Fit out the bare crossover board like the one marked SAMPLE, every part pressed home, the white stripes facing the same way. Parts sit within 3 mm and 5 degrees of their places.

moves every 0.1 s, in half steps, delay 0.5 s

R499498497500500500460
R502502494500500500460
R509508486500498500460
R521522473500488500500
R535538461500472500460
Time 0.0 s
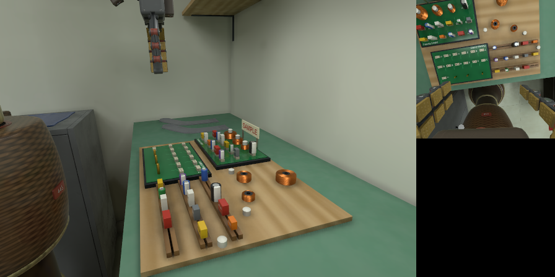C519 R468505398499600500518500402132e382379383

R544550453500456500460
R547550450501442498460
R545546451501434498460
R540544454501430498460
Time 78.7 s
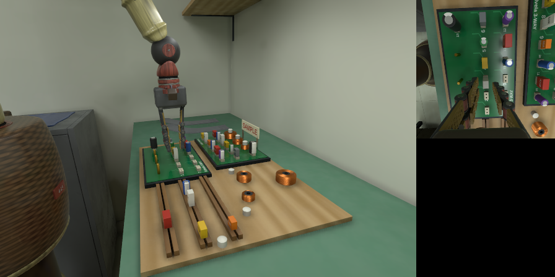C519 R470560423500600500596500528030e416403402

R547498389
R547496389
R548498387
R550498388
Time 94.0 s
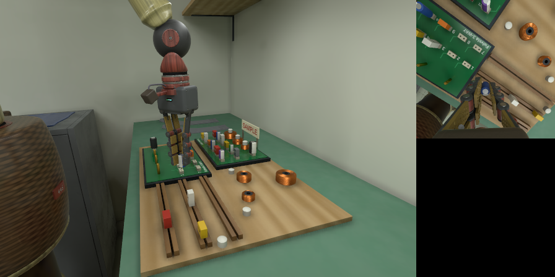C519 R480556386500600500581500442015e419402382

R491498529500586500500
R491496529502588501500
R491498529502588501500
R491498529503588499500
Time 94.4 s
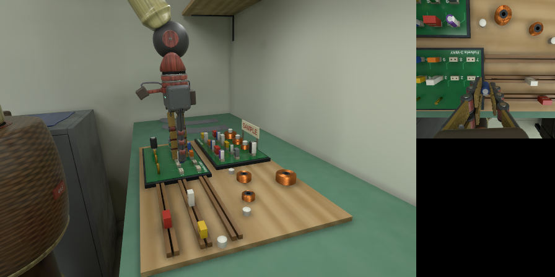C519 R478556393500600500525500403015e418401385

R491500529502588501500
R490500531502588501500
R489502534502586501500
R487504540500578500500
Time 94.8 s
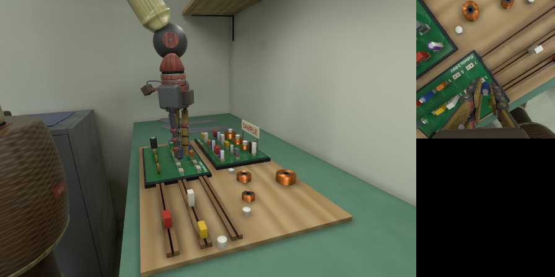C519 R477556399500600500465499406015e417401389

R489508536500552500500
R491510529500524500500
R496510513
R497506503503502499500
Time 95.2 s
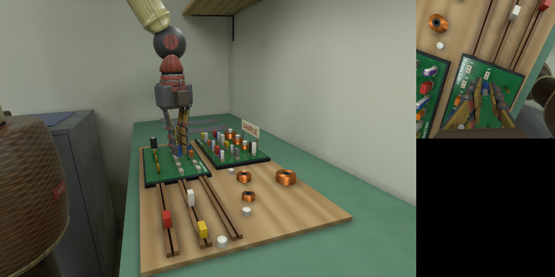C519 R475557405500600500418500443015e417401392

R499502497
hold
Re517502507
hold
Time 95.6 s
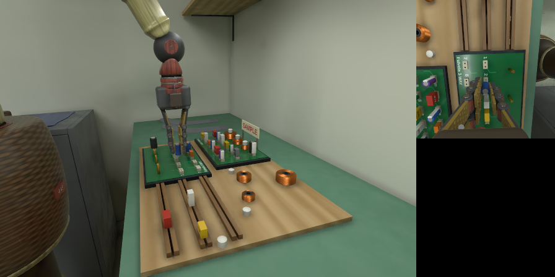C519 R473559412499600499404499471015e417403396

hold
hold
R497496497500500500500
R497498497
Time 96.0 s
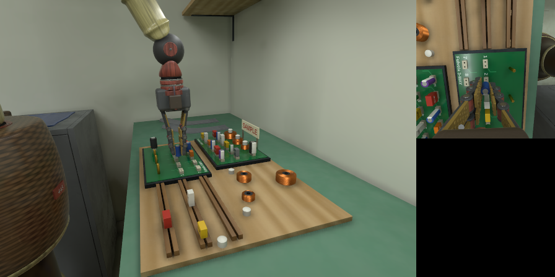C519 R473560412500600500404500472015e417403396

R497506497
R496516499502502501500
R496518499
R498516499
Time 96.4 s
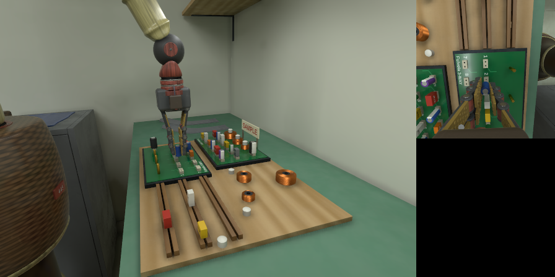C519 R473560412500600500404500471015e418403397

R499512497
R499510497
R499508497
R499508497
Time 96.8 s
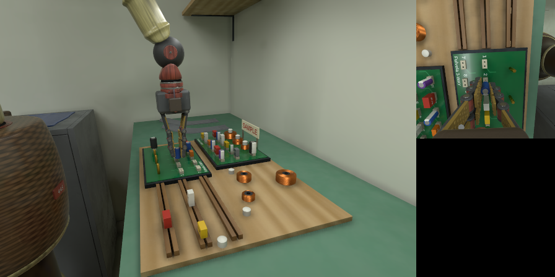C519 R473562412499600500404500472015e419404397

R496510499
R497512497
R496520499
R494526498
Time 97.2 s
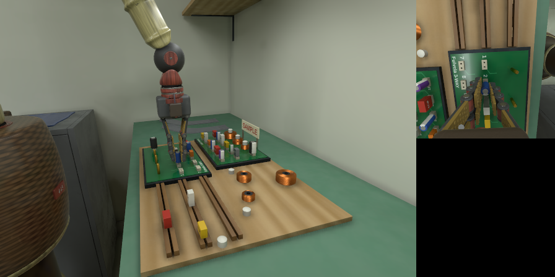C519 R473565412499600501404500472015e421406397

hold
hold
R497512497500500500515
R499500497
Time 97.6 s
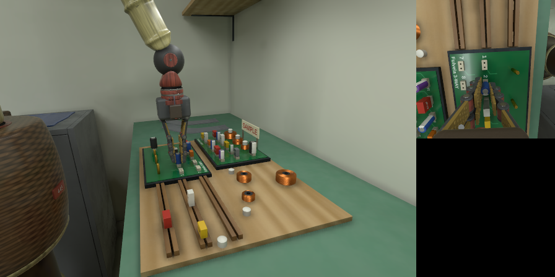C519 R473566412500600501404500472015e422407397

R499498497
hold
hold
hold
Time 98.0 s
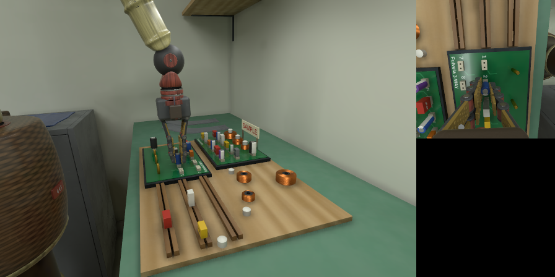C519 R473566412500600501404500472015e422408398

hold
R496494499
R496484499
R499472497
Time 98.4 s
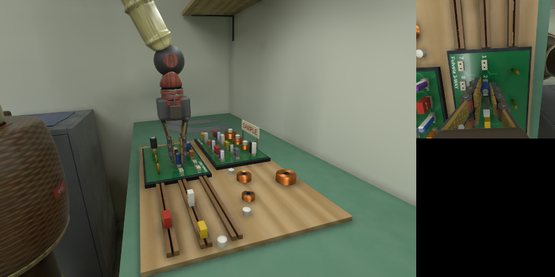C519 R473567412500600501404500472019e422407397

R499460496
R499456489
R505460470
R515470446
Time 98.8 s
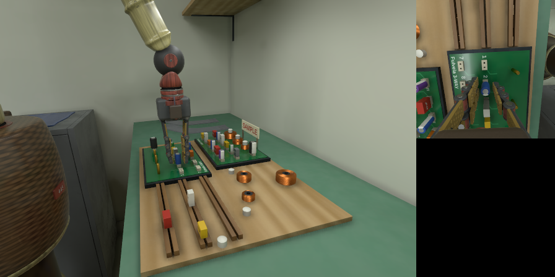C519 R473566412500600501404500472030e422407397

R520482416499500502500
R525488399
R526492389
R526496389
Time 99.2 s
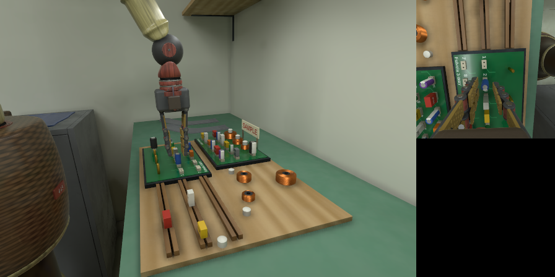C519 R473559411500600501404500472030e418403396

R525498388
R524500390
R524504398
R521510412
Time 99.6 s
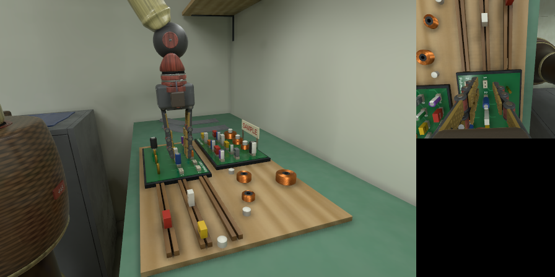C519 R478556395499600501404500472030e418401388

R515516440
R507514464
R502508488
hold
